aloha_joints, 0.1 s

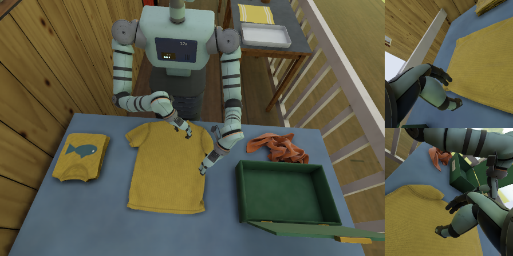R joints 46 13 -37 109 75 -107 36, 417 54 921, -1 0 -100, 44 90 -1, 42, tips 13 12 104, 18 66 105, 3 67 105. L joints 43 17 0 90 71 -110 16, 576 171 920, 0 -1 -100, -77 63 0, 42, tips 12 -12 104, 18 -67 105, 3 -67 105. Torso joints 254. Base. Camera 875 85 1697, -53 2 -85, -5 100 5
[0.752, 0.295, -0.004, 1.579, 1.242, -1.919, 0.274, 0.53, 0.012, -0.012, 0.104, 0.018, -0.067, 0.105, 0.003, -0.067, 0.105, 0.799, 0.219, -0.637, 1.900, 1.303, -1.869, 0.623, 0.52, 0.013, 0.012, 0.104, 0.018, 0.066, 0.105, 0.003, 0.067, 0.105, 0.254, 0.000, 0.000, 0.000]

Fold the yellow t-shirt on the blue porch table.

[0.861, 0.297, 0.001, 1.380, 1.228, -1.833, 0.128, 0.53, 0.012, -0.011, 0.104, 0.018, -0.068, 0.105, 0.003, -0.066, 0.105, 0.920, 0.196, -0.732, 1.771, 1.327, -1.730, 0.532, 0.51, 0.013, 0.013, 0.104, 0.018, 0.066, 0.105, 0.003, 0.068, 0.105, 0.255, 0.000, 0.000, 0.000]
